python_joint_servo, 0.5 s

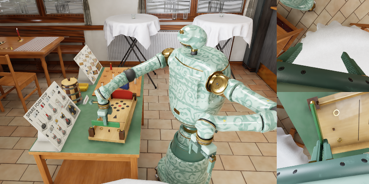R joints 79 11 -67 56 103 -116 -66, 602 -111 135, 1 0 -100, -59 -81 -1, 6. L joints 36 94 -34 125 122 -101 65, 337 422 199, 0 0 -100, 0 100 0, 110. Torso joints 340. Base. Camera 868 882 942, -38 -77 -51, -89 45 -2
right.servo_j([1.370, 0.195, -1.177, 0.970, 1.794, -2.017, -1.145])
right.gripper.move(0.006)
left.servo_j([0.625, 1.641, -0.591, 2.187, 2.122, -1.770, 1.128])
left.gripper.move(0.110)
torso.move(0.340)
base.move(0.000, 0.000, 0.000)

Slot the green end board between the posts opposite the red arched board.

right.servo_j([1.354, 0.187, -1.178, 0.957, 1.766, -1.989, -1.164])
right.gripper.move(0.000)
